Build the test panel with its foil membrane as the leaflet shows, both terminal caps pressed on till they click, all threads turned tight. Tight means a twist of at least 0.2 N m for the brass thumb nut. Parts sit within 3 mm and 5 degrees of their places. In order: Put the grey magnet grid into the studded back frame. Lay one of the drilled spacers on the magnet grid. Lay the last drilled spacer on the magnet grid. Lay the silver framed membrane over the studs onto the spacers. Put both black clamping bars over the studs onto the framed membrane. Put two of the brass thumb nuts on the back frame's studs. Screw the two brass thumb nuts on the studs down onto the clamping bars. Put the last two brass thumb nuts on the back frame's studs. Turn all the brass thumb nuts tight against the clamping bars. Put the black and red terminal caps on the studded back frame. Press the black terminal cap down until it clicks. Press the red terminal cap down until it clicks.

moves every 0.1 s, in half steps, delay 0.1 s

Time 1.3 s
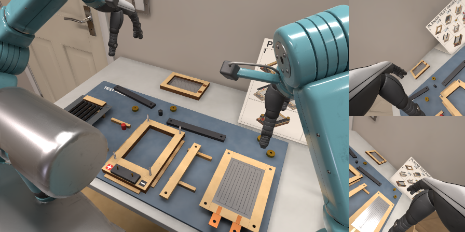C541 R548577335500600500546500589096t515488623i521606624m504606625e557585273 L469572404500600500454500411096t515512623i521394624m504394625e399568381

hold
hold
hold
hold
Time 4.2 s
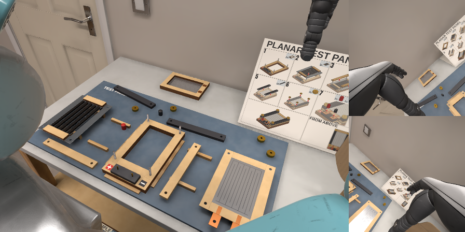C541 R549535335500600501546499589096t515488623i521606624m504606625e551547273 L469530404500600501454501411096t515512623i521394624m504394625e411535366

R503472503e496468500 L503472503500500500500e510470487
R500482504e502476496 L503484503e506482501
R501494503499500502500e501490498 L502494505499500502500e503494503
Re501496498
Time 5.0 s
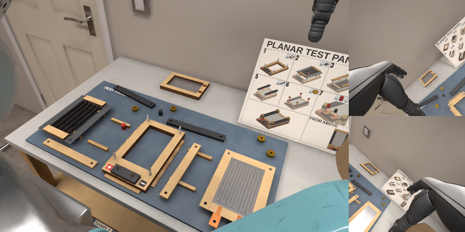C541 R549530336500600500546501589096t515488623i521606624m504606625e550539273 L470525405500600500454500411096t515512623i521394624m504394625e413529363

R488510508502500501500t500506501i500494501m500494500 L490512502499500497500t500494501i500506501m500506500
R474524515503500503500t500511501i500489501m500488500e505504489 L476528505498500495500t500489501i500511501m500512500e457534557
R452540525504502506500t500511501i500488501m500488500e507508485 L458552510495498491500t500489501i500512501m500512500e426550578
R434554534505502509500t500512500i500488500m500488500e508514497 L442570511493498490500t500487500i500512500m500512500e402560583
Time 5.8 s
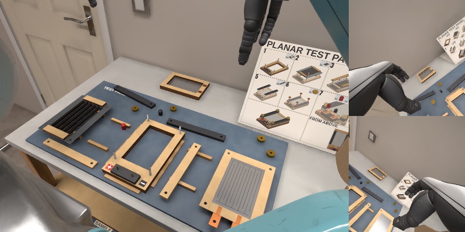C541 R526550348490599505548500588066t515508624i521588625m504589625e553545275 L451550408513599494456500410066t515492624i521412625m504411625e378549386

R412576546507500514500t501516499i500490500m500494500 L422600513489498484500t501482499i500511500m500507500
R411578548507502514500t500501500i500497501m500499500 L423598516491498485500t500498500i500503500m500504500
R411578548507502514500t500503500i500496501m500498500 L424598514491498485500
R411576548506502511500t499494500i500502500m500499500 L424598514491498485500t499508500i500497500
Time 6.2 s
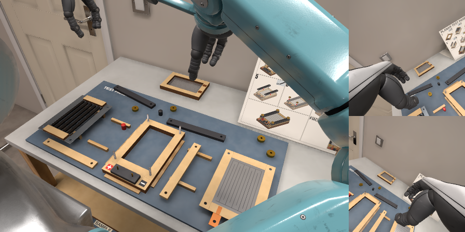C541 R507566358481598510548501588057t515513624i521583626m504586625e552549284 L436571411524596489458500409056t516487624i521417625m504416625e354566386

R413576549506502511500m500498500 L423598516490498487500
R413578549507502514500e478516560 L423598516490498487500
R412578546507502514500e473522565 L424598514491498485500
R412576546508502512500e468528571 L424598514491498485500
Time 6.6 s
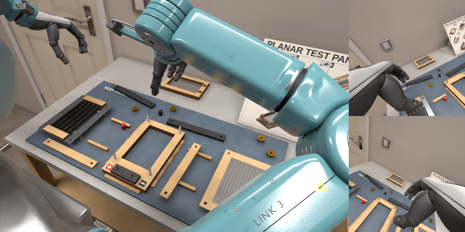C541 R488582369472595514550501587059t515510624i521584626m504585625e547553297 L420591414534593483459498409060t515490624i521416625m504415625e332578375

R411578548508502512500 L423600516491498485500
R411578548507502514500 L423600516491498485500
R413578549505502513500e452540568 L424598514493498486500
R413578549506502511500e446542566 L424598514493498486500
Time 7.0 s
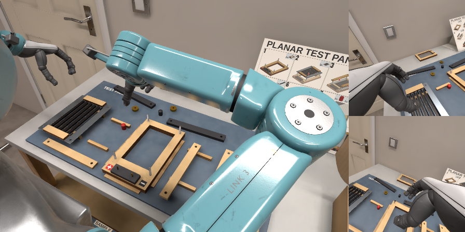C541 R469599379464591519551502586060t515510624i521584625m504585625e538561313 L404612417544587478460497409060t515491624i521416625m504415625e317578360

R411578548508502512500e442546562 L431594513493498486500
R411578548508502512500 L441588513494498489500
R413576549508502512500 L458574510497498492500
R413578547507502514500 L476562505
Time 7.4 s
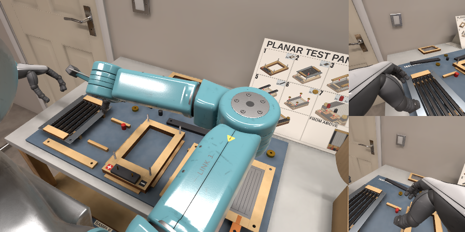C541 R450615389457587523552502586060t515510624i521584625m504585625e525572325 L392630419551582475461497408060t515491624i521416625m504415625e313576354

R419576545508502512500e431560537 L490542502
R429574541507502510500 L500526500500500500500
R449564530506502507500 L501512498
R473556516e472564503
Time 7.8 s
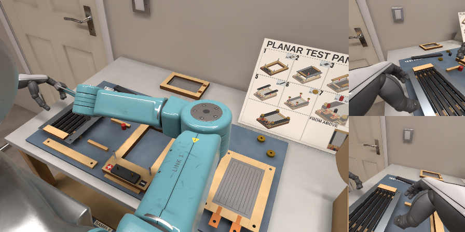C541 R435630397451583527552503585060t515510624i521584625m504585625e511584331 L391636419552582475461497408060t515491624i521416625m504415625e313577355

R490540509e487558494
R498528504e496542494
R502514501
hold
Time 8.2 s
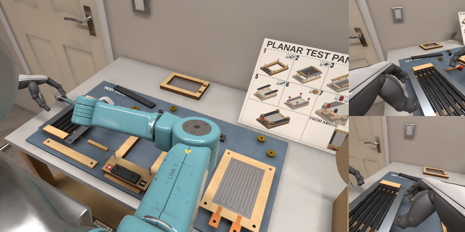C541 R433636398451582528552503585060t515510624i521584625m504585625e509592331 L391636419552582475461497408060t515491624i521416625m504415625e313577354

R502500501499500502500
L500500500
hold
Lt500501500i500499500m500512500
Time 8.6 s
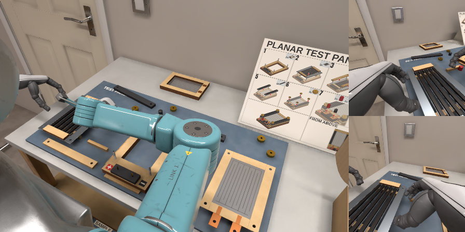C541 R434636398450582528552503585060t515510624i521584625m504585625e510593330 L391636419552582475461497408060t515491624i521416625m504415625e313577354

Lm499510503
Lm500519495
Lt500501500m501519493
Lm501518492
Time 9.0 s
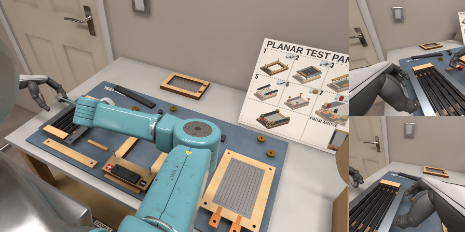C541 R434636398450582528552503585060t515510624i521584625m504585625e510593330 L391636419552582475461497408051t515491624i521415625m504436622e313577355

Lm501517491
Lm500516489
Lm500515488
Lm500513487
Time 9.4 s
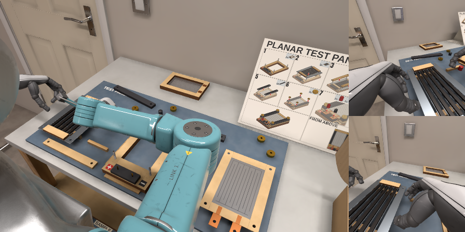C541 R434636398450582528552503585060t515510624i521584625m504585625e510593330 L391636419552582475461497408041t515492624i521415625m505457609e313577355

Lm501512486
Lm501509487
Lm500505490
Lm500501492
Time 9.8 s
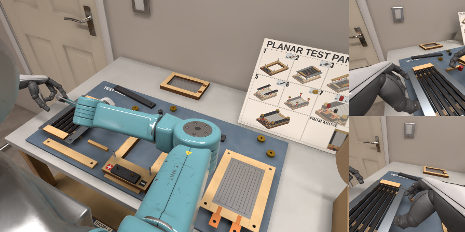C541 R434636398450582528552503585060t515510624i521584625m504585625e510593330 L391636419552582475461497408035t515492624i521415625m506470593e313577355

Rt500498500i500502500m500496500 Lm500499494
Rm500487501 Lm500499494
Ri500501500m499485499 Lm500499494
Rm500481494 Lm500498494
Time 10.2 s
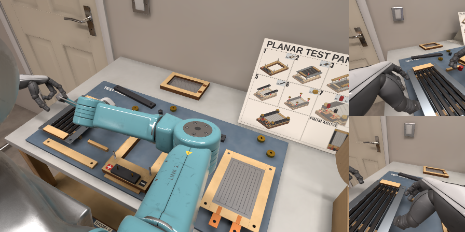C541 R434636398450582528552503585056t515508624i521585626m504574626e510593330 L391636419552582475461497408036t515492624i521415625m506469584e313577355

Rm501482493 Lm500498495
Rm501483492 Lm500498496
Rm501484490
Rm500485489
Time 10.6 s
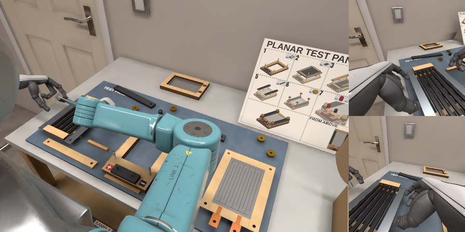C541 R434636398450582528552503585047t515508624i521585626m505554617e510593330 L391636419552582475461497408037t515492624i521415625m506466579e313577355

Rm500486488
Rm500488487
Rm501489486
Rm501493488
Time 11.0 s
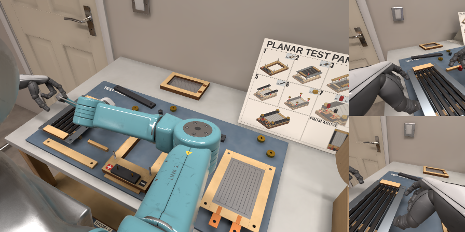C541 R434636398450582528552503585037t515508624i521585626m505534599e510593330 L391636419552582475461497408037t515492624i521415625m506466578e313577354

Rm500496490
Rm500499493
R498502499m500501494 L500504500
R496510498m500501494e497516497 L501512503
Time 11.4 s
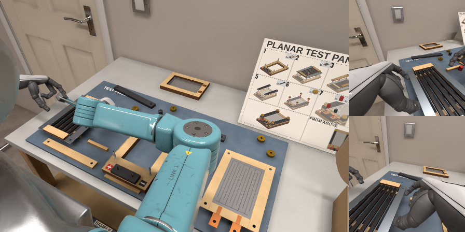C541 R434636398450582528552503585036t515508624i521585626m506531587e510593330 L391636419552582475461497408037t515492624i521415625m506466578e313577355

R496522498m500502494e494530493 L501522503
R496534498m500502494e493540490 L502532501
R497538501m500502495e493536490 L503538497
R499534502e493532490 L503534497
